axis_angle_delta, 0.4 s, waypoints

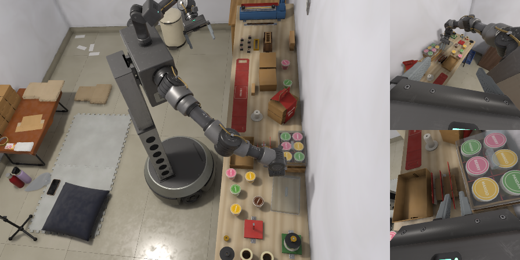R 438 -619 923, 36 61 -71, 86 -50 0, 21. L 311 -98 1378, -3 -87 -50, -99 10 -11, 110. Camera -107 -1326 2461, 13 57 -81, 91 -39 -13

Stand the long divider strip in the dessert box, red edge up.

right position: -0.9 1.6 -6.2; rotation: 0.09 0.06 -0.99 0.5
left position: 0.0 0.0 0.0
